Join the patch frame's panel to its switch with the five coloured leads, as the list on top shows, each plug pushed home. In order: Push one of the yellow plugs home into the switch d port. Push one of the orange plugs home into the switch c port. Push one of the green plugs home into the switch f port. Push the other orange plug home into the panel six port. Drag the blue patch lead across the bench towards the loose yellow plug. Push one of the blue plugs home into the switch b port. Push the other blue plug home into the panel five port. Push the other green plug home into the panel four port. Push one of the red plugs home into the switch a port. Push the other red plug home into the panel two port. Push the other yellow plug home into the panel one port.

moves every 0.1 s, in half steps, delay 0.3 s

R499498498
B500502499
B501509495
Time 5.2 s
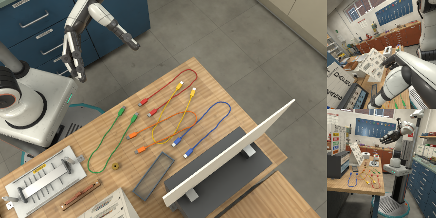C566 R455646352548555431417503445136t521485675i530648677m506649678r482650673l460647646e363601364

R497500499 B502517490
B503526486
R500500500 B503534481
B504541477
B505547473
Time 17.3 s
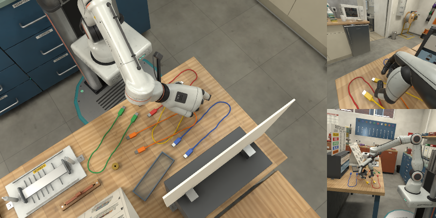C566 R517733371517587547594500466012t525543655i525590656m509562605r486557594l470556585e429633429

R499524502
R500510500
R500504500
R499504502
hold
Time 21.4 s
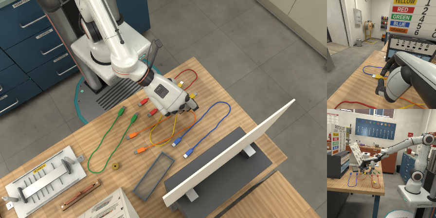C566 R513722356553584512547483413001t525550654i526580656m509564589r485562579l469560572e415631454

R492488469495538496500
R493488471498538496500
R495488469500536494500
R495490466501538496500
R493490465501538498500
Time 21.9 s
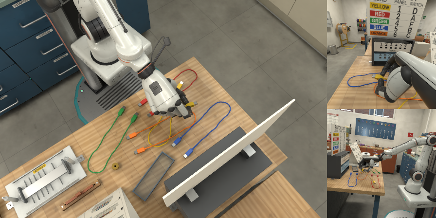C566 R511719348557582491516479404001t525550654i526580656m509564589r485562579l469560572e410632459

R493492468503538500500
R496494468504538498500
R496496468506536500500
R496496468506536500500
R498498469506538500500
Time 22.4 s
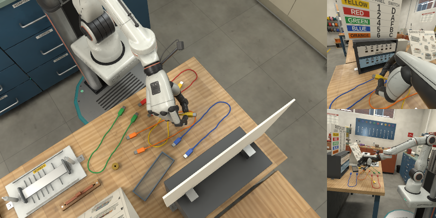C566 R509717337552581472477482404001t525550654i526580656m509564589r485562579l469560572e412631454

R498500469506538500500
R498500469508536499500
R498500472508536499500
R498502472508536499500
R498502472508536499500
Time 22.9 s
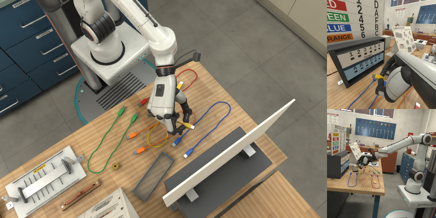C566 R507717329542582462447488416001t525550654i526580656m509564589r485562579l469560572e421631445

R496504471508536497500
R498504472508534497500
R496504473508532497500
R497504476508530497500
R501512480505520497500
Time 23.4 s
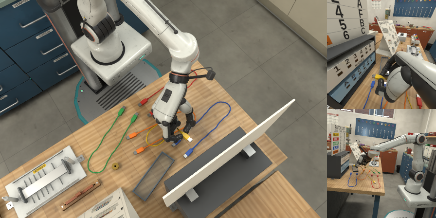C566 R506718321530585457421496438001t525550654i526580656m509564589r485562579l469560572e434633435

R504518483501510498500
R503516487500504500500
R504510493
Rt502517492i503483490
R497500500t502513494i503487493m500500499l500500499
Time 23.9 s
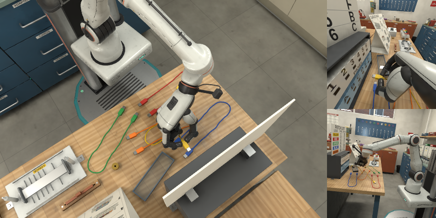C566 R506722315524587456412500453001t525550654i526580656m509564589r485562579l469560572e443636427

Rt502508497i502491496m500500498r500501498
Rt501508497m500500499r500500499
R499498502i501492496l501500501
Rm500500501
hold
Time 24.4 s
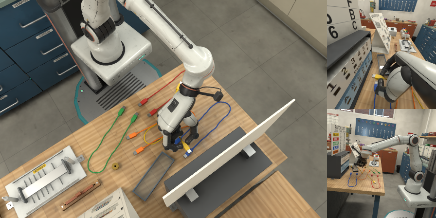C566 R506723315524586456412500452002t525550654i526580657m509564588r485562578l468560571e443637427

R498498499
R500498494
R502500488
R503500484497500500500
R501500483496500502500
R501500483
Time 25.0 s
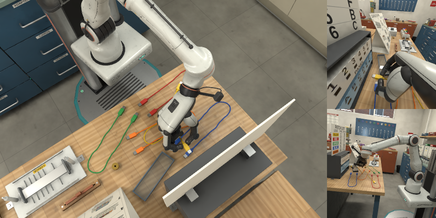C566 R507723314524587456412500452002t525550654i526580657m509564589r485561579l468560572e444637426

R504500480497500500500
R507500480
R507500482497500500500
R506498487
R504498493
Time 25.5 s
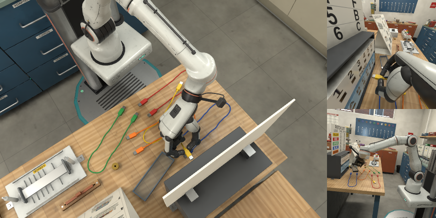C566 R508723308523586454412498452002t525550654i526580657m509564589r485561579l468560572e447639422

R504496493
R504498493
R504498493
R505498494
R505498494t502510496i502490495r500500501
